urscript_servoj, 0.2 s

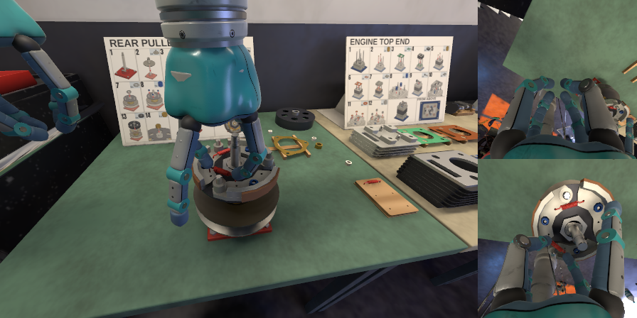R joints 102 26 -94 114 -87 69 52, 316 -17 140, 3 -2 -100, -58 -81 0, 29, tips 0 -21 122, 85 0 118, 0 21 122, -76 0 121. L joints 126 51 -127 122 -66 46 63, 371 181 188, -1 -1 -100, 99 -13 0, 18, tips 0 15 123, 15 0 123, 0 -16 124, -15 0 123. Torso joints 465. Base. Head -9 38. Camera 162 -14 271, 78 -13 -62, -16 -99 0
servoj([1.7734, 0.4578, -1.6426, 1.9883, -1.5245, 1.1971, 0.9032]) # right
rq_move(197) # right
set_thumb([0.000, -0.021, 0.122]) # right
set_index([0.085, 0.000, 0.118]) # right
set_middle([0.000, 0.021, 0.122]) # right
set_ring([-0.076, 0.000, 0.121]) # right
servoj([2.1924, 0.8909, -2.2214, 2.1279, -1.1439, 0.8018, 1.0970]) # left
rq_move(218) # left
set_thumb([0.000, 0.015, 0.123]) # left
set_index([0.015, 0.000, 0.123]) # left
set_middle([0.000, -0.016, 0.124]) # left
set_ring([-0.015, 0.000, 0.123]) # left
set_torso([0.465])
set_base([0.000, 0.000, 0.0000])
set_head([-0.1627, 0.6637])

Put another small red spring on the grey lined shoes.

servoj([1.7731, 0.4489, -1.6433, 1.9720, -1.5112, 1.2067, 0.8908]) # right
rq_move(226) # right
set_thumb([0.000, -0.016, 0.119]) # right
set_middle([0.000, 0.012, 0.118]) # right
set_ring([-0.075, 0.000, 0.121]) # right
rq_move(219) # left
set_index([0.015, 0.000, 0.124]) # left
set_ring([-0.016, 0.000, 0.122]) # left
set_base([0.000, 0.000, -0.0002])
